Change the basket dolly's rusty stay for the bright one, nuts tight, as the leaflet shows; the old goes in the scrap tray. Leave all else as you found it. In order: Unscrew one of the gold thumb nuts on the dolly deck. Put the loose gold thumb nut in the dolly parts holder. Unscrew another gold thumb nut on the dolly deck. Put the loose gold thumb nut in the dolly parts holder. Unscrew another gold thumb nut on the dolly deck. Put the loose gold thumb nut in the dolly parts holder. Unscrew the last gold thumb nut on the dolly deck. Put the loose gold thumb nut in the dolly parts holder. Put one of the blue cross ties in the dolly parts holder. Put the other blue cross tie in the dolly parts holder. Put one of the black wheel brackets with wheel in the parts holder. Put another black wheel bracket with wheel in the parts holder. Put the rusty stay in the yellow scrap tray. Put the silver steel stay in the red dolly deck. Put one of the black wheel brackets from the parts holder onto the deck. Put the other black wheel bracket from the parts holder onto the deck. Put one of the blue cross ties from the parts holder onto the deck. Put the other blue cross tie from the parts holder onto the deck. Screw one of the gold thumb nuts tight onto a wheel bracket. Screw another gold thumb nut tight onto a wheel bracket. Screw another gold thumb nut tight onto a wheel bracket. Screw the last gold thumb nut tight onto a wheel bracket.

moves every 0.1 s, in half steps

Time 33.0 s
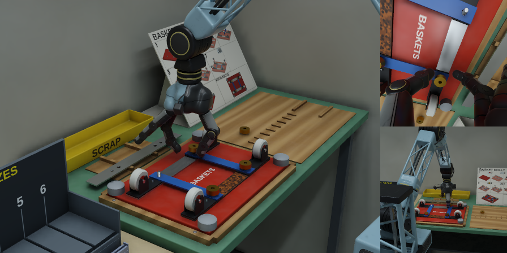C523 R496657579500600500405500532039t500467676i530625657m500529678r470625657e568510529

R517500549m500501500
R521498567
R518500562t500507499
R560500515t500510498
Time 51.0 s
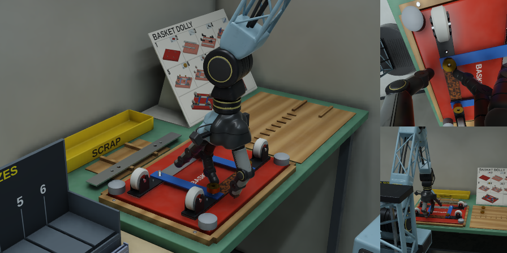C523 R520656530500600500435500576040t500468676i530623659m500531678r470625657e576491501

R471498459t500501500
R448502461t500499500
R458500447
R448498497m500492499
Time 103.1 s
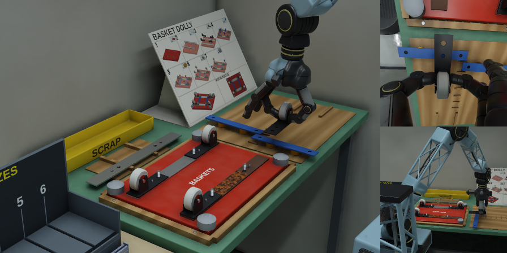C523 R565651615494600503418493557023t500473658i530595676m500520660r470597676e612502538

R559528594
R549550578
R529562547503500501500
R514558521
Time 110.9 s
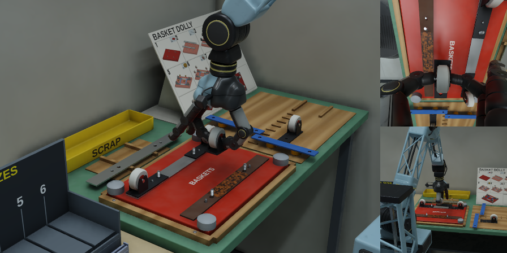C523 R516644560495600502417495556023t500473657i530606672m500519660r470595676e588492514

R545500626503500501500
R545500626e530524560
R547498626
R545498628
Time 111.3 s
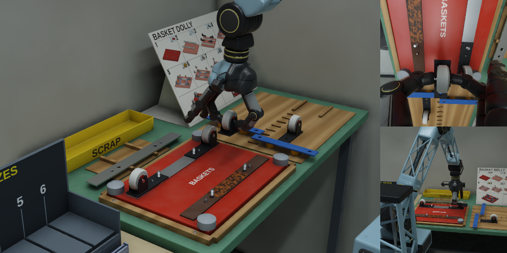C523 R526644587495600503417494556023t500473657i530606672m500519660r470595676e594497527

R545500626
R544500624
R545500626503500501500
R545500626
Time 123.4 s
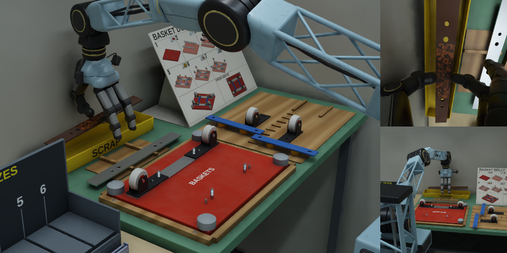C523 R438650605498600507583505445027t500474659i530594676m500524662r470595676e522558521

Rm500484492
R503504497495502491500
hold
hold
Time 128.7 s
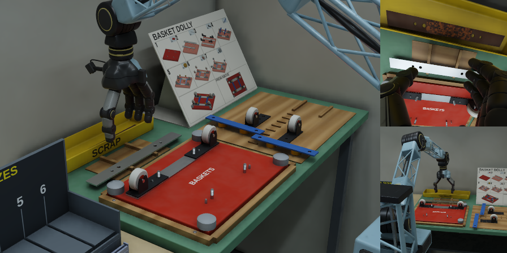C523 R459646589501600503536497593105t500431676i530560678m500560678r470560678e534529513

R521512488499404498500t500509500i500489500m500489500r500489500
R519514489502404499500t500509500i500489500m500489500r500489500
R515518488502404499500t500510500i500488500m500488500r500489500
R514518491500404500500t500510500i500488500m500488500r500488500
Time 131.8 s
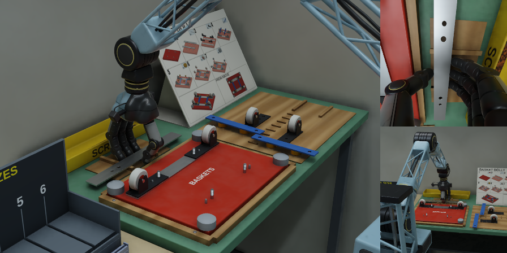C523 R465665586496600503417495556034t500466676i530524678m500523678r470524678e544529527

R502486499t500520494i500490497m500491497r500489497
R500472500t500520493m500489496r500489496
R500462500t500520494i500489497r500488497
R500468500
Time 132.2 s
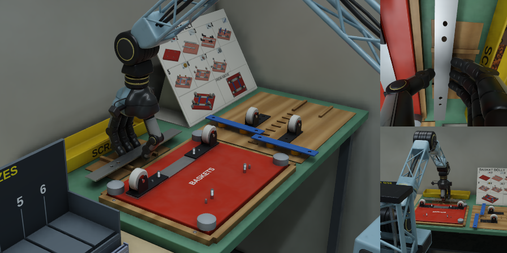C523 R465661585496600503417495556030t500469675i530523678m500523678r470522678e545527526

R500486500m500489497
Rr500488496
hold
R502492499
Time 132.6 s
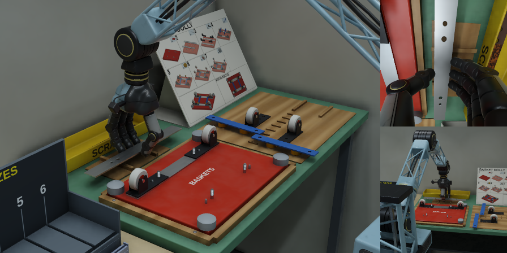C523 R465659585496600503417495556030t500469675i530523678m500523678r470522678e545526525

R504470499
R511444494
R534424477
R561426457
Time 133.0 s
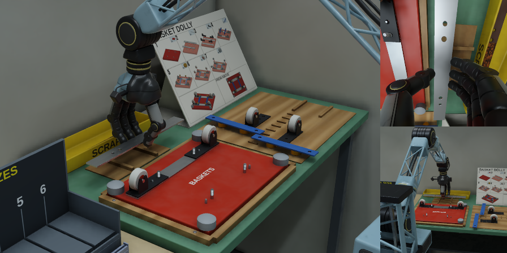C523 R468650584496600503417495556030t500469675i530523678m500523678r470522678e550519522

R585450440
R597476432
R604496429
R606496427
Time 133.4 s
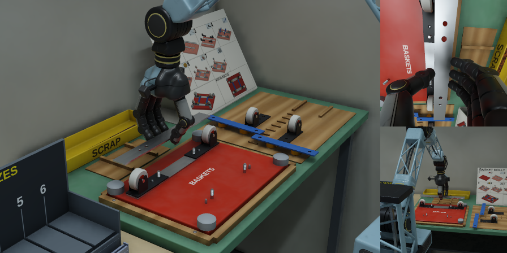C523 R487644571495600503417494556030t500469675i530523678m500523678r470522678e563503513

R606498427499498498500
R606498427
R606500428
R602504430
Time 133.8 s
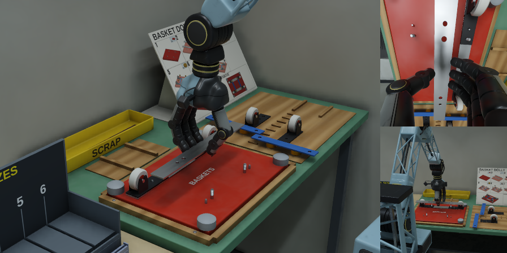C523 R508644556495600504417494555030t500469675i530523678m500523678r470522678e576492503

R584526443
R559548458
R531554479
R512544492
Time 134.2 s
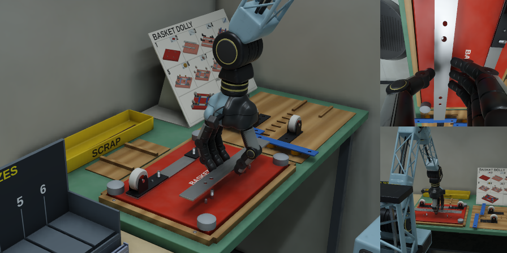C523 R522653547496600503417494555030t500469675i530523678m500522678r470522678e579490501

R501524497
R500508500
hold
hold
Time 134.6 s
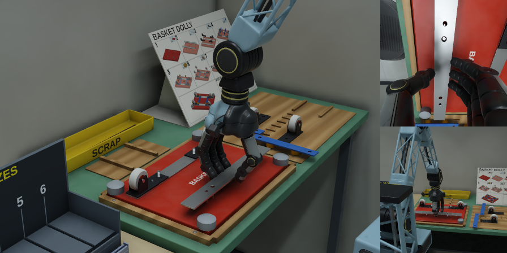C523 R522656547496600503417495555030t500469675i530523678m500522678r470522678e577491503

R498494501
R497492499
R499498498
R500508500
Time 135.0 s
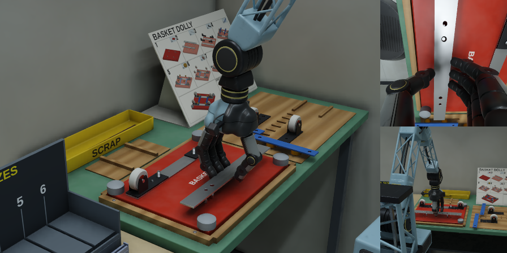C523 R522655547496600503417495555030t500469675i530523678m500522678r470522678e577491503

R500520500
R500522500
R502514499
R502502499499500503500
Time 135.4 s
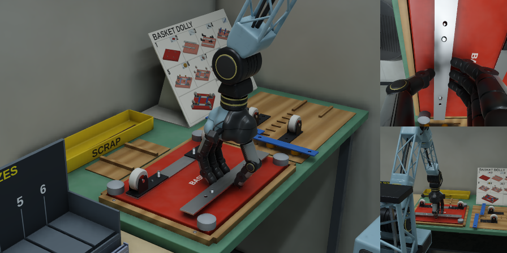C523 R522660547496600503417495555030t500469675i530523678m500522678r470522678e574493505

hold
hold
R500500500
R501502502t500515496i500492498m500492497r500491497
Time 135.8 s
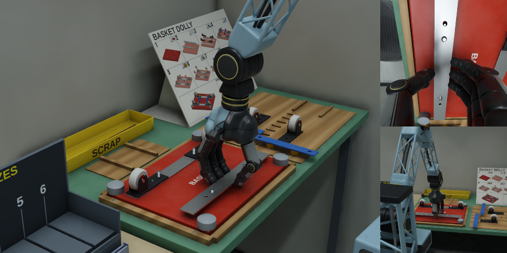C523 R522660547495600502417494555030t500469675i530523678m500522678r470522678e575493506

R501502502t500505499i500497499m500497499r500497499
Rt500499500i500501500m500501500r500501500
hold
Rt500499500i500501500m500501500
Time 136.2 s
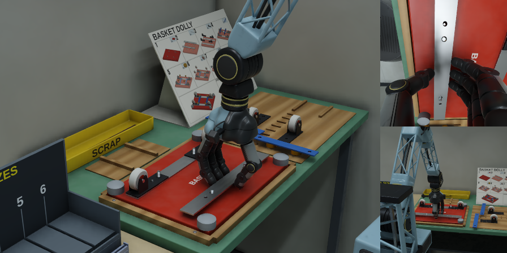C523 R522660547495600502417495555033t500468675i530524678m500524678r470524678e575493506

R500498500t500499500r500501500
R500494500t500496500i500503500m500503500r500503500
R500472500t500495500i500507500m500507500r500507500
R503448503i500507500m500508500r500508500
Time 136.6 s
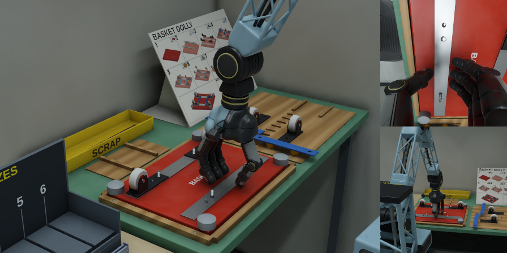C523 R522659547495600502417495555036t500466675i530526678m500526678r470525678e576492505

R511422513t500499500
R520412527t500501500
R527432541
R531466546i500501500
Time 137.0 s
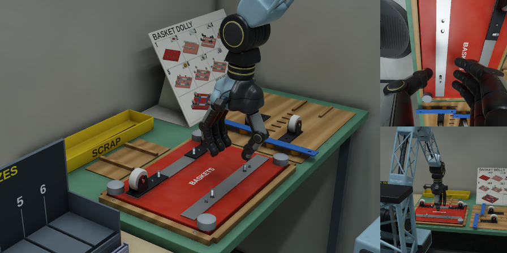C523 R525642552494600503417494555045t500464675i530532678m500533678r470532678e587486499

R523492534
hold
hold
hold
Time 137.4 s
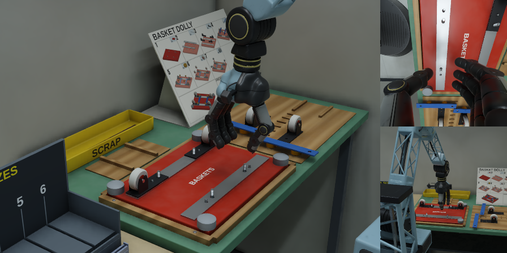C523 R528641556495600502417494555045t500464675i530532678m500533678r470532678e588486500

Ri500501500r500501500
Rt500492503i500513503m500508502r500514502
Rt500474507i500538503m500527505r500539504
Rt500456504i500573489m500545503r500573490
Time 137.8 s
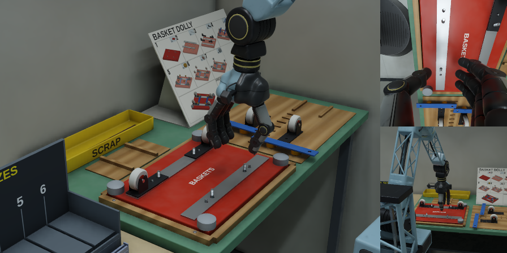C523 R528641556495600502417494555063t500456679i530548682m500543681r470548682e588486500

Rt500452497i500567483m500546497r500567483
Ri500545482m500532495r500549477
Ri500520488
Rt500492497i500512491r500512490
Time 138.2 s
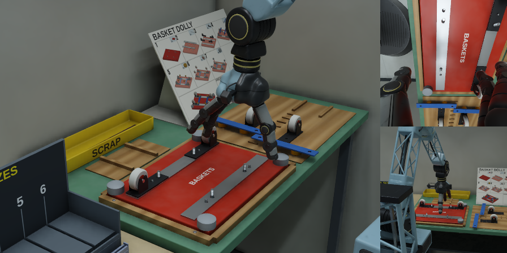C523 R528641556495600503417494555152t500411677i530615664m500589679r470619662e588486500

Ri500509493m500501499r500506495
R501496502t500499499m500498499
R503482516t500504500m500495500
R507468538t500508500m500492500
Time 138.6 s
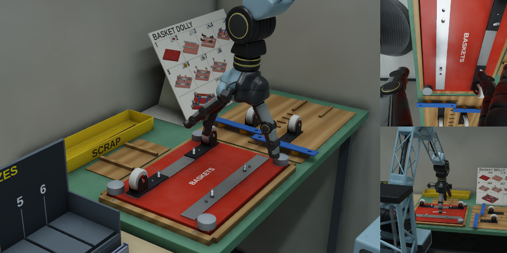C523 R528640557495600503417495555152t500410676i530625657m500588678r470625657e589486500

R515474573t500510500m500491500
R522488605499500498500t500510500m500490500
R527500624t500509499m500490499
R528502626t500507499m500490499
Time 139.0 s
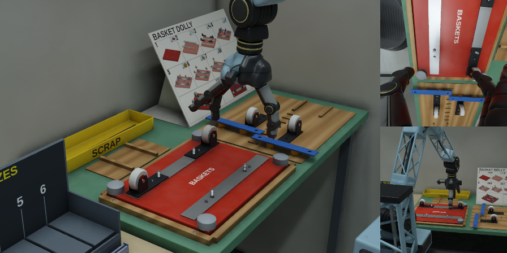C523 R532636576496600502417496555129t500422676i530625657m500575678r470625657e589489508

R528500626t500506500m500490500
R528500626t500506500m500490500
R526500629t500507500m500489500
R528500628502502499500t500508500m500489500
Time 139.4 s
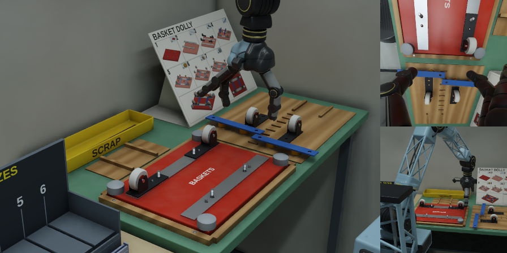C523 R538636602496600502417496555109t500429676i530625657m500562678r470625657e589496522

R528500628t500508500m500489500
R528502626t500509500m500488500
R528506626502500499500t500509500m500488500
R526516622t500509500m500488500
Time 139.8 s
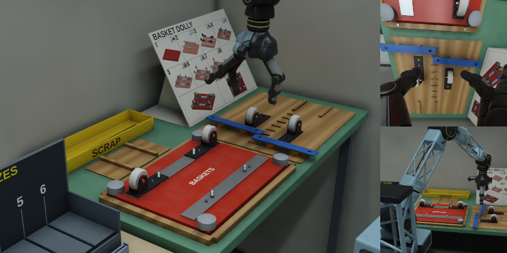C523 R543636629497600502417496556086t500439676i530625657m500548678r470625657e589507538

R522542603t500509500m500489500
R517566577t500509500m500489500
R509572543502500499500t500509500m500495500
R502562518t500510500m500496500
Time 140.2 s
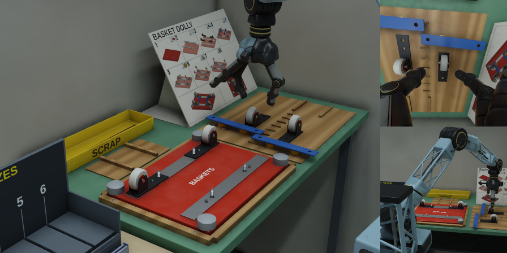C523 R547648646497600501417497556064t500448676i530625657m500536678r470625657e588521551

R499536503t500511500
Rt500512500
Rt500502499m500497499
Rt500507498i500498502m500486497r500497502
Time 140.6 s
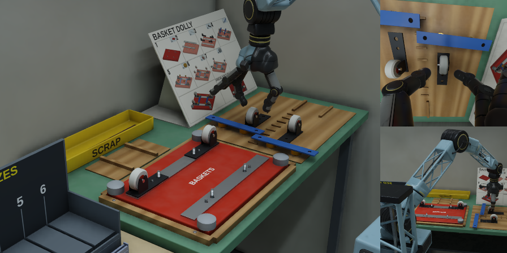C523 R547652646497600502417497556051t500459676i530625657m500534678r470625657e587523553

Rt500503499i500500499m500500501r500499500
Rt500505500m500503501r500501499
R500508500i500502498
R499526503i500503497m500503500
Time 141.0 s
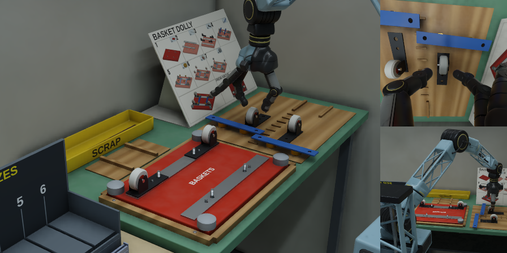C523 R547653646497600502417497556045t500464675i530621661m500532678r470625657e587523553

R499542503i500503497
R498550501i500505496
R500540500t500502500i500504496m500496500
R500526500t500504500m500495500
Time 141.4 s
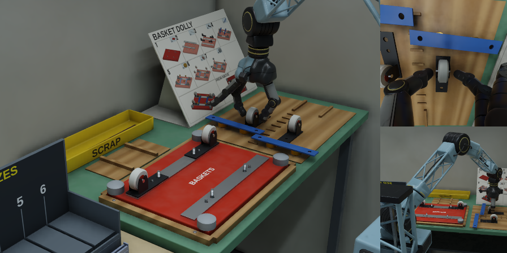C523 R547661647497600502417497556045t500464676i530621660m500533678r470625657e586528556

R500510500t500504500m500495500
Rt500504500m500495500
Rt500504500m500495500
Rt500504500m500495500
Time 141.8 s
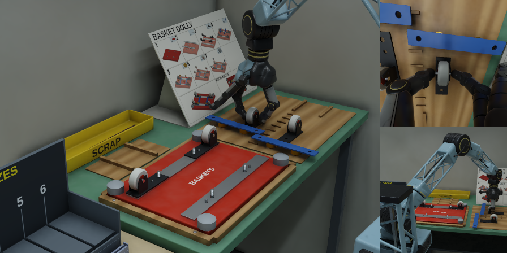C523 R547663647497600502417497556035t500469675i530620661m500527678r470625657e586529556

Rt500504500m500495500
Rt500504500m500495500
Rt500504500m500495500
Rt500501500m500496499
Rt500507498i500502498m500489496r500495504
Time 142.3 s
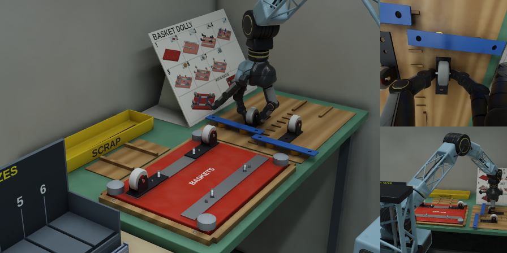C523 R547663647497600502417497556026t500473676i530620661m500522679r470625657e586529556

Rt500512496i500498502m500481492r500493506
R500496500t500514495i500495504m500479491r500493506
R500490500t500514495i500493505m500478491r500492506
R500480500i500493505m500479492r500492506
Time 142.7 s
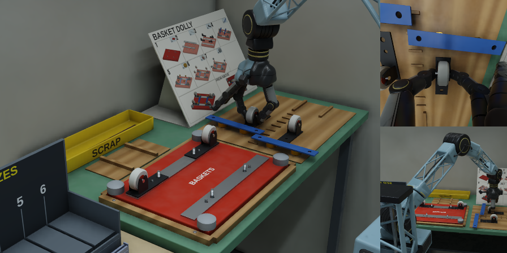C523 R547662647497600502417497556023t500474675i530614666m500520677r470617663e586528556

R500472500i500493505r500492506
R500474500i500493504r500492505
R500486500i500495503r500492505
Ri500497502r500492505
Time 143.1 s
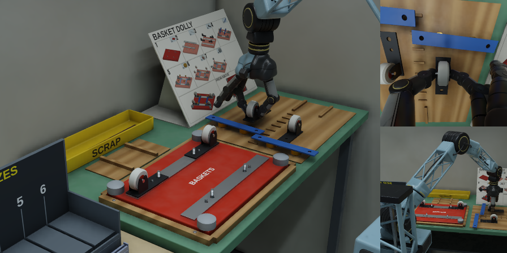C523 R547658647497600502417496556023t500474675i530605671m500520678r470607670e586526555

Ri500495502r500492504
Ri500496502
R499482496
R497452492i500496502r500495502
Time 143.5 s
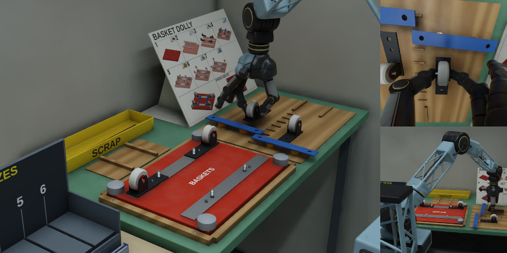C523 R547657646497600502417497556023t500474675i530602673m500520678r470599675e586526554

R489428470
R477422434
R465442400i500497501
R458468381
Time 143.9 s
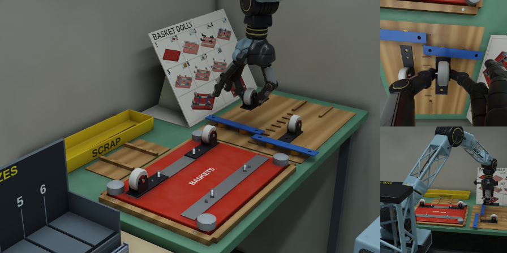C523 R543645638497600503417496556023t500474675i530598675m500520678r470595676e587513543

R456492371
R454500370i500498500
R454498370
R454498370
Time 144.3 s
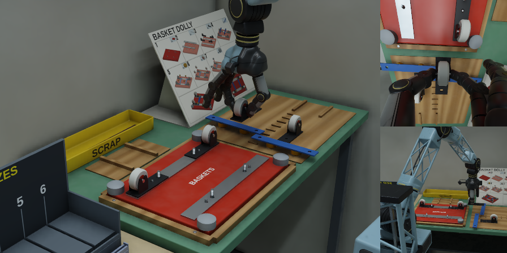C523 R533642608497600503417496556023t500474675i530594676m500520678r470595676e584502528

R456500369
R454500370
R454500370
R454498370
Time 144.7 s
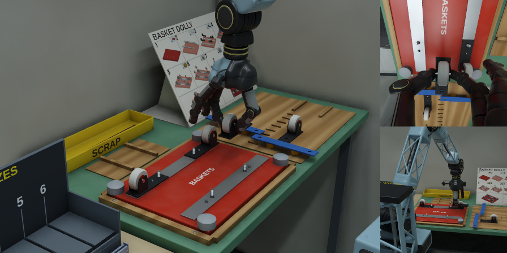C523 R524643581497600503417496556023t500474675i530594676m500520678r470595676e581494514

R455498372
R455498372
R455500372
R454498370
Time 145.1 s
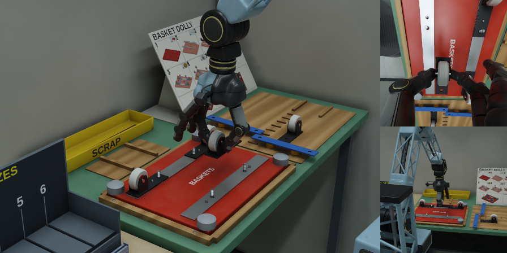C523 R515642554497600503417496556023t500474675i530594676m500520678r470595676e579490501

R454500370
R454500370
R457508379
R463520394
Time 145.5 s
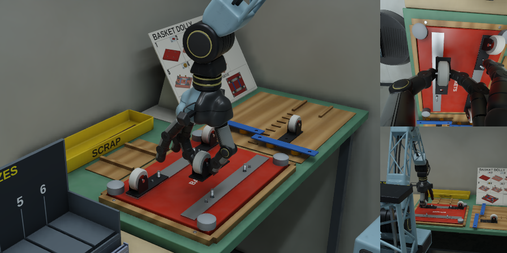C523 R506643528497600502417496556023t500474675i530594676m500520678r470595676e576487489

R474532426
R489540462
R496534489
R500518500
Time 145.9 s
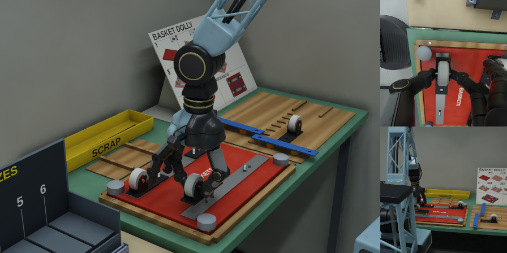C523 R502650517498600502417497556023t500474675i530594676m500520678r470595676e570490488

R500504500
hold
hold
R500500500
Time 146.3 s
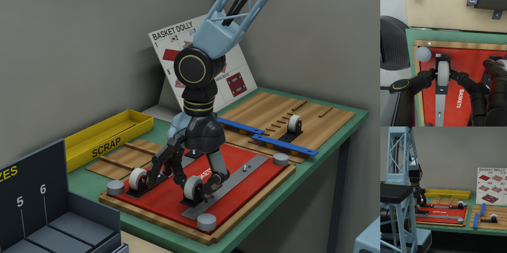C523 R502651517497600502417497556023t500474675i530594676m500520678r470595676e569490488

R501500497501500502500
R501506497
R502512499
R501518502
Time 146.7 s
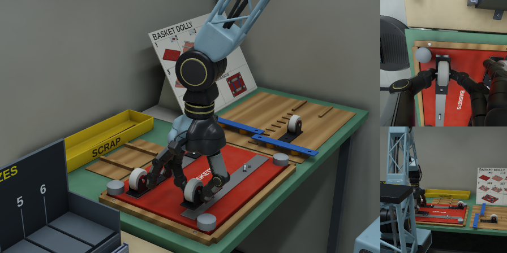C523 R502653517497600502417496556023t500474675i530594676m500520678r470595676e569490488

R500520500
R500522500
R500520500
R500512500
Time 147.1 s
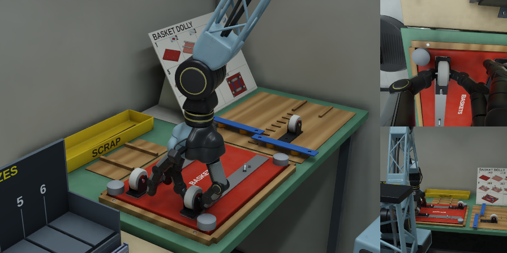C523 R502657517497600502417496556023t500474675i530594676m500520678r470595676e566492490

hold
hold
hold
R500502500t500511497m500484495
Rt500504499m500494498
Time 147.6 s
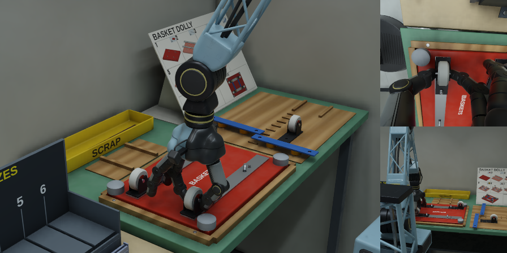C523 R502657517497600502417496556023t500474675i530594676m500520678r470595676e565493490

R502500499t500499500m500500499
Rm500501500
R504498499t500499500
R504496499t500499500m500500499
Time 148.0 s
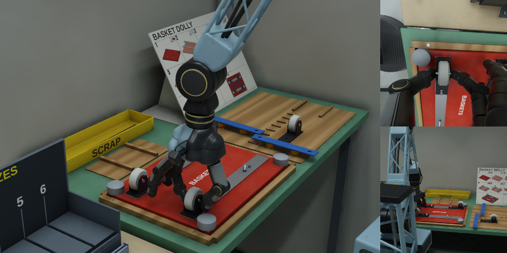C523 R502657517497600502417496556027t500472675i530594676m500523678r470595676e565492490

R503496497t500497500i500504498m500503500r500504498
R502490499t500492500i500512494m500509500r500512494
R506468506t500491500i500516492m500512500r500520489
R514444521t500494500i500520488m500508500r500520488
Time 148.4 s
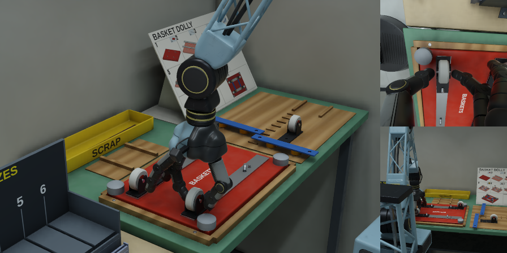C523 R503656517497600502417496556037t500468676i530601672m500528678r470602673e568491489

R536444555t500498500m500503500r500516489
R557462588i500512492r500510492
R571484611i500508494r500506495
R573494616i500506495r500503497
